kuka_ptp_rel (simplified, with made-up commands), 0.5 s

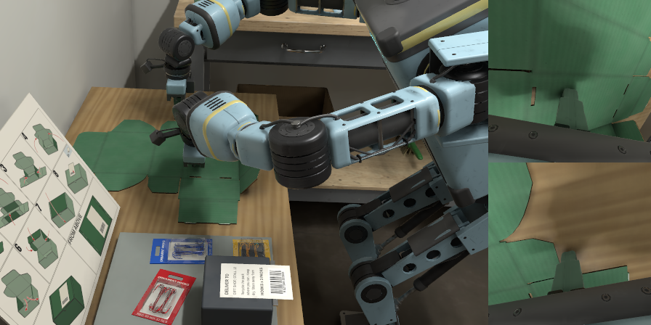R joints 125 21 -113 64 100 -73 40, 638 -191 732, -1 -4 -100, 1 -100 4, 0. L joints 112 28 -93 84 -82 57 -131, 572 48 735, 1 -48 -88, -1 -88 48, 0. Torso joints 304. Base. Camera 496 1166 1450, -3 -84 -54, -100 0 5

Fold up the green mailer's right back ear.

R: PTP_REL {A1 -0.35, A2 -0.46, A3 1.35, A4 -0.49, A5 0.36, A6 0.39, A7 -0.38}
L: PTP_REL {A1 0.01, A2 0.09, A3 0.00, A4 0.13, A5 -0.02, A6 -0.03, A7 0.03}
